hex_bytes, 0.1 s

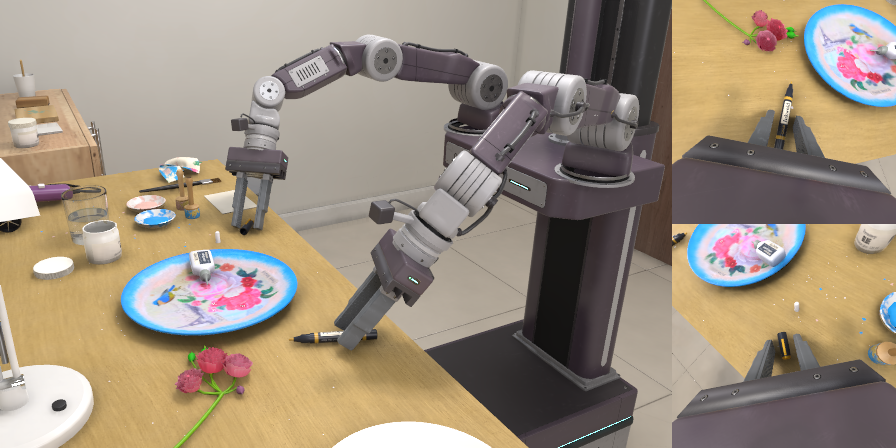R -175 494 1152, -14 82 -55, -97 0 24, 34. L 13 494 767, -59 80 -6, -11 0 99, 34. Camera 1261, 0 40 92, 100 1 0

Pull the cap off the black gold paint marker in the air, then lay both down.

800800800800800800A7C800800800800800800B01
